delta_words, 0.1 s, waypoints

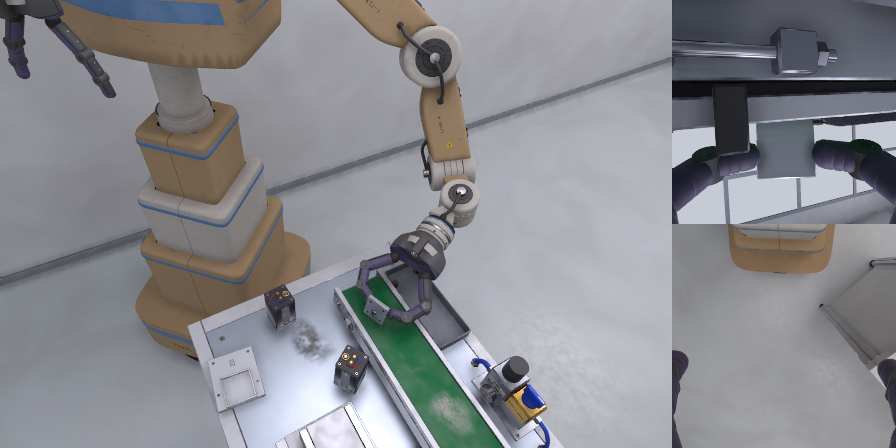R -389 345 571, 0 100 0, 96 0 -29, 126, tips 0 -74 146, 0 74 147. L 88 586 335, -62 28 -73, 76 0 -65, 31, tips 0 25 130, 0 -22 131. Camera 1461, 3 75 66, 100 -4 0

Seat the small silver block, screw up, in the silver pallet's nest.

R right 0 L down 6 tipnear 2 tipleft 2 close 16t500495498i500507497
